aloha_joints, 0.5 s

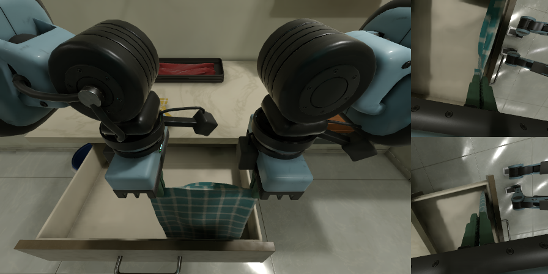R joints 136 31 -84 124 106 -95 5, 380 -90 925, 0 -1 -100, -100 1 0, 4. L joints 148 29 -96 123 -69 84 1, 382 83 924, 0 0 -100, -100 0 0, 3. Torso joints 299. Base. Head 0 45. Camera 228 0 1202, 71 0 -71, 0 -100 0
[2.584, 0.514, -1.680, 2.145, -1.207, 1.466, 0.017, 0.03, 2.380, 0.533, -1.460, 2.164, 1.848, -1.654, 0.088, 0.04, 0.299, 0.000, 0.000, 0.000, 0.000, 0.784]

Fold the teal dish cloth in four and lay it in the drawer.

[2.584, 0.513, -1.680, 2.145, -1.207, 1.467, 0.018, 0.03, 2.380, 0.533, -1.460, 2.163, 1.849, -1.655, 0.087, 0.04, 0.299, 0.000, 0.000, 0.000, 0.000, 0.784]
